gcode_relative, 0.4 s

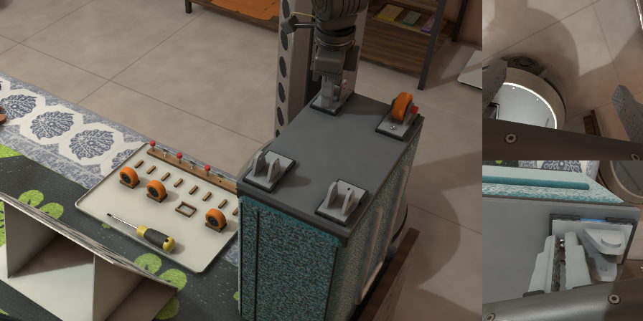R 404 -211 903, 1 -1 -100, -85 52 -1, 8. L 131 525 674, 0 -1 -100, 100 4 0, 110. Base. Camera 1200 -598 1560, -70 20 -68, 27 96 0

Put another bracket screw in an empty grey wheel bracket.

T1 G91 G1 X-0.3 Y0.0 Z10.0 A0.0 B0.0 C0.0 S17.6
